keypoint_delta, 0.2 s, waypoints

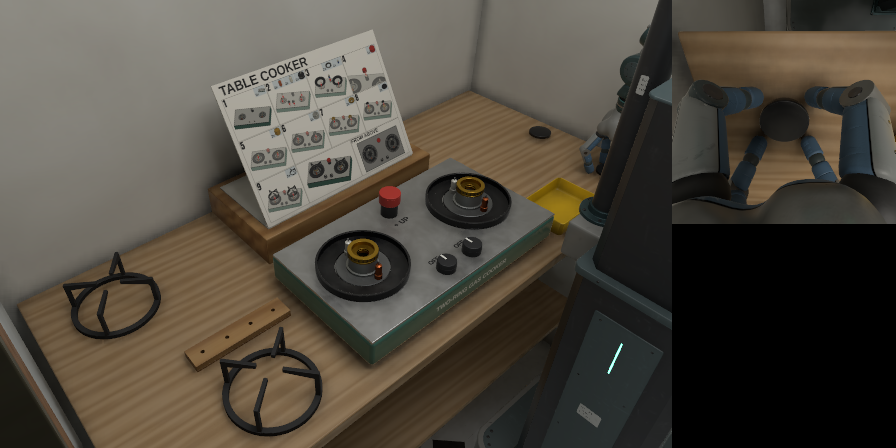R 657 814 1181, 0 100 0, -100 0 9, 69, tips 0 -44 157, 44 0 157, 0 44 157, -44 0 157. Base. Camera 832, -1 64 77, 100 2 0

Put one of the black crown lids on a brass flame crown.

R500500500491500501509500499t500504500i493500499m500493499r507500499 B500500500
